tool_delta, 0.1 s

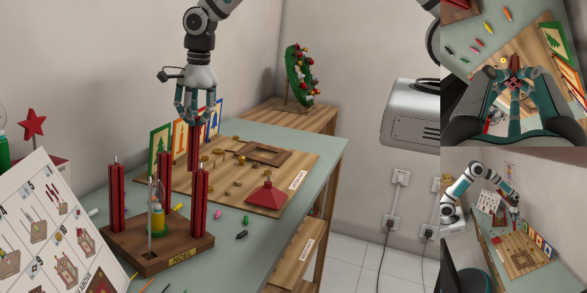R -45 318 1082, 0 100 0, 41 0 91, 18, tips 0 -18 147, 18 -5 145, 7 15 146, -7 15 145, -16 -5 146. Base. Camera 526, 2 34 94, 100 -6 0

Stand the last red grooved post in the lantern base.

R491465456500500505485t500522486i474508482m488475482r510475483l526508481 B500500500
